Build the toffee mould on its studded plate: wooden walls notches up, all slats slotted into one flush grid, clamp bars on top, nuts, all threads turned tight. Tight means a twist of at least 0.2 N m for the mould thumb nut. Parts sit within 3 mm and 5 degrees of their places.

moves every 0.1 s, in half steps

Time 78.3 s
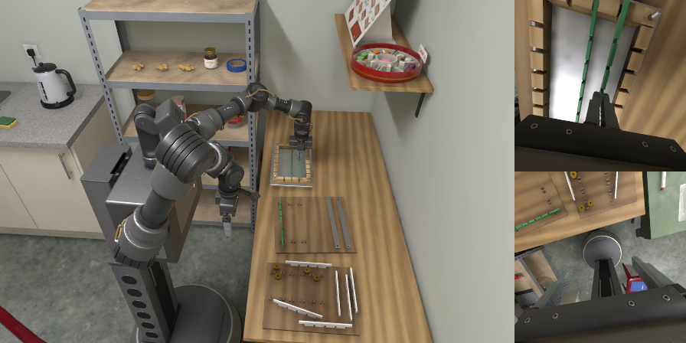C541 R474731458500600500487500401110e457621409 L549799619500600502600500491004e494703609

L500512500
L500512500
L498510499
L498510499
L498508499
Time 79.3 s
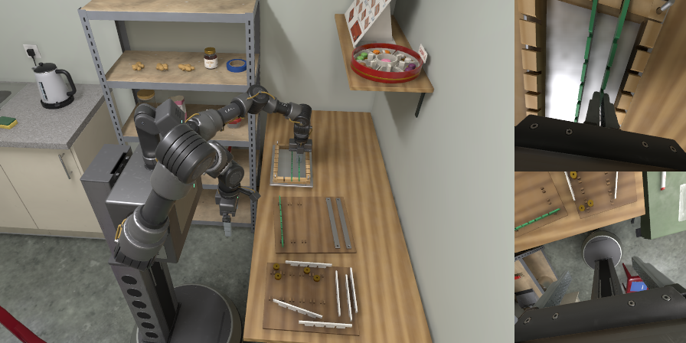C541 R474731458500600500487500401110e457621409 L549803619500600502600500491004e494706609

L500506500497500501500
L499508502497500501500
L500510500497500501500
L500512500
L500510500
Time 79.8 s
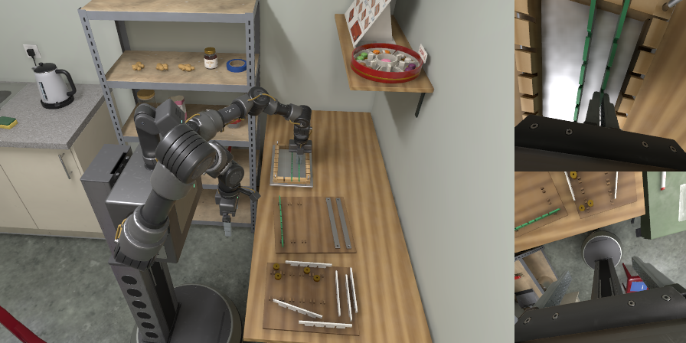C541 R474731458500600500487500401110e457621409 L549805619500600500600500492004e495707608

hold
hold
L500500500
hold
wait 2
L500500500500500500511
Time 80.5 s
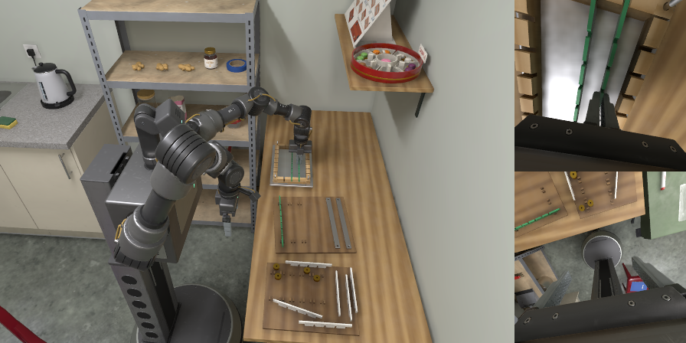C541 R474731458500600500487500401110e457621409 L549805619500600500600500492004e495708608

hold
hold
hold
L500492500
L498472499
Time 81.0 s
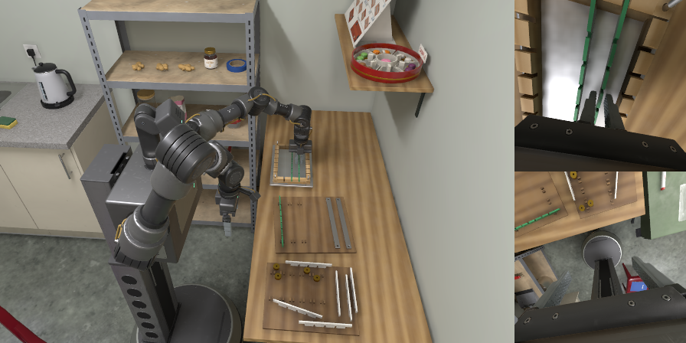C541 R474731458500600500487500401110e457621409 L549804619500600500600500492015e495708608

L499450495
L493432480
L488430458
L477448426
L470472403500498500500
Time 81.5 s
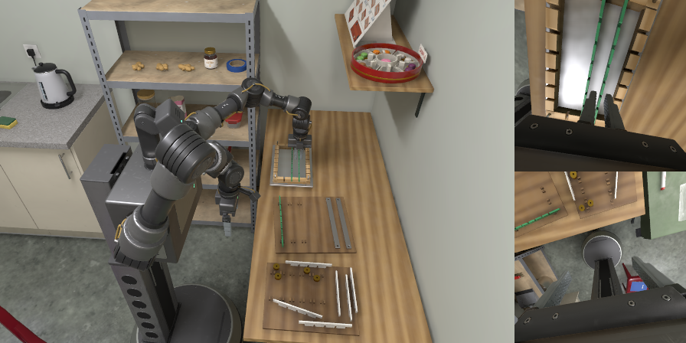C541 R474731458500600500487500401110e457621409 L547791611500600500600500492015e490700613

L466490389500496500500
L467498387e501490498
L466502385499496502500
L465500386
L465500383497496501500
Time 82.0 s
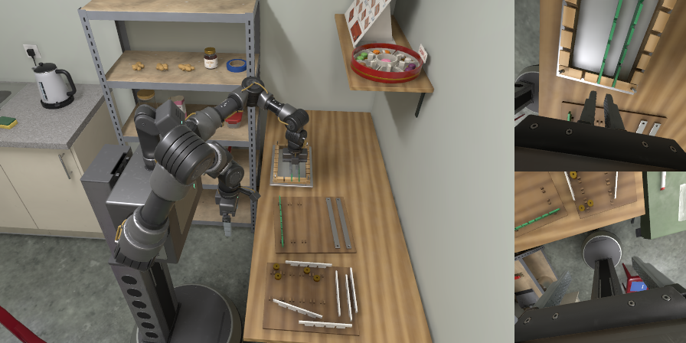C541 R474731458500600500487500401110e457621408 L538789580500600501600500495015e490698612

L464500385497496501500
L465502386499496502500
L466502389e549498450
L466500385499498502500e552494445
L465500386499496502500e553494438
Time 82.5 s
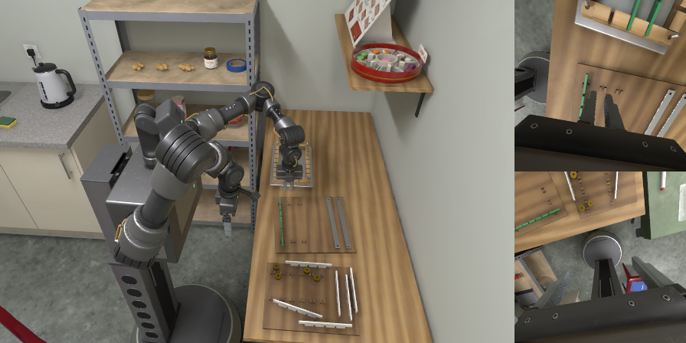C541 R474731458500600500487500401110e457621409 L529789551500600500600500498015e501698601

L465502386e556486426
L467502392500498500500e555482416
L470506403e548490419
L474512422e537502434
L483520446
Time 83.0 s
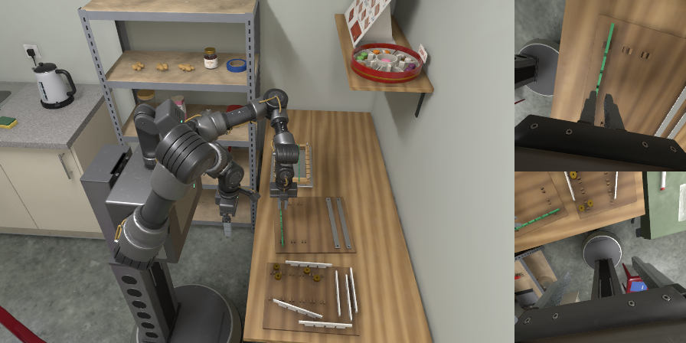C541 R474731457500600500487500401110e457621409 L522791527500600501600500499015e514696582

L490522466
L496520484
L498514492
hold
hold
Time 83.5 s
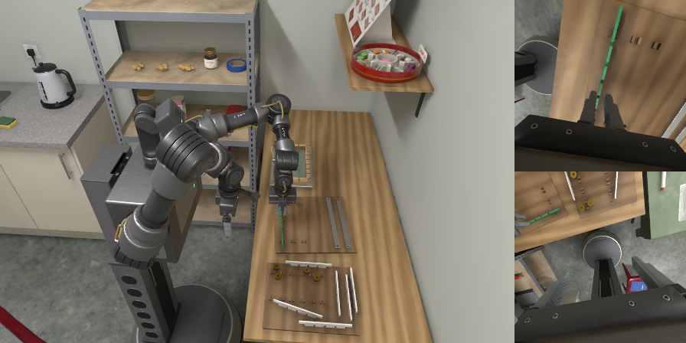C541 R474731458500600500487500401110e457621409 L521795523500600500600500499015e517699577

hold
L499520502
L499540502
L499548502
L500544500
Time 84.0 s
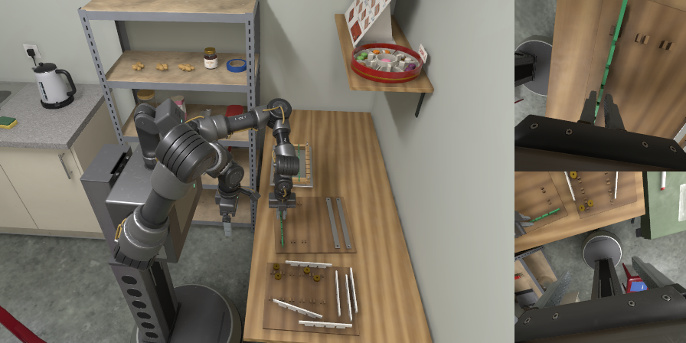C541 R474731458500600500487500401110e457621409 L521802523500600500600500499015e517704576

L500534500
L500522500
L501508498
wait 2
L500500500
L500500500500500500485
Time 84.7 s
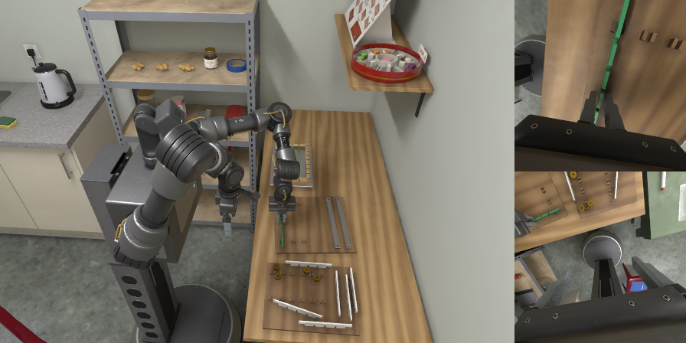C541 R474731458500600500487500401110e457621409 L521806523500600500600500499015e517708576

hold
hold
hold
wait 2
L500496500
L500476500
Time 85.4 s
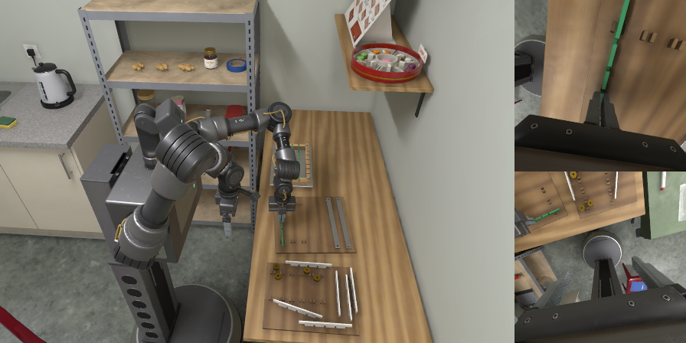C541 R474731458500600500487500401110e457621409 L521806523500600500600500499004e517707576

L499452502
L501430514e490444520
L503424534500500500500
L507440567
L510464597500502500500
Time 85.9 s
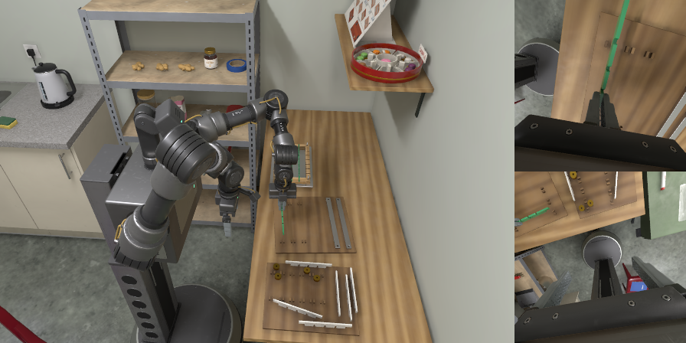C541 R474731457500600500487500401110e457621409 L522791530500600500600500499004e513696584

L513484615
L513496619500504500500
L514500618e432500583
L514500618502504501500e433498574
L514498618502504501500e432502567
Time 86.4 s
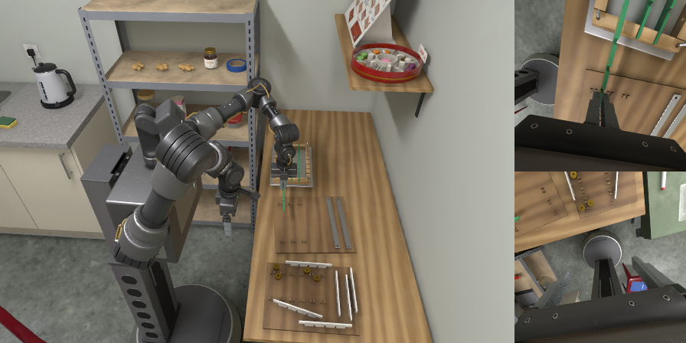C541 R474731458500600500487500401110e457621409 L525789560500600500600500496004e496696607

L512500617e434506561
L512500617501504498500e437508551
Re503496502 L514500618e444506543
L514500618501504498500
L515500616
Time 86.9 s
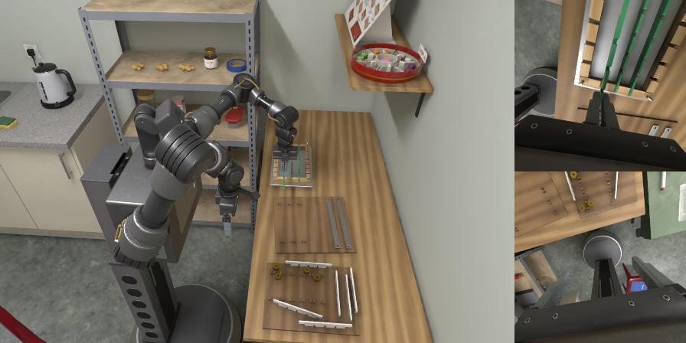C541 R474731458500600500487500401110e457621409 L528789587500600500600500493004e480697619

L513502615502502501500
L513504615502502501500
L511514599
L510522581
L507528555
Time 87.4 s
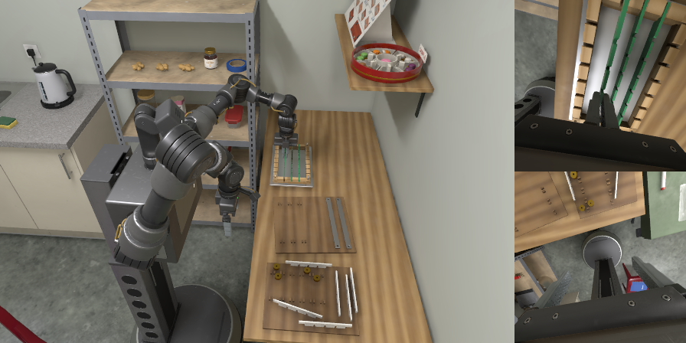C541 R474731458500600500487500401110e457621409 L530792616500600499600500492004e475700623

L506530534
L503526514e505502499
L502518504
hold
hold
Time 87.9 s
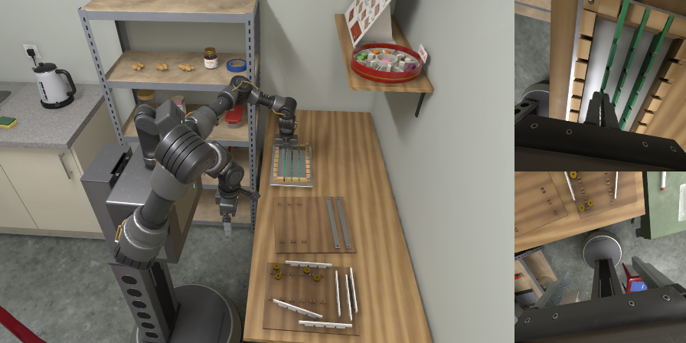C541 R474731458500600500487500401110e457621408 L531797621500600500600500492004e476702622

hold
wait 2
L498502499503500499500
L498504499505500499500
L500506500
L500510500
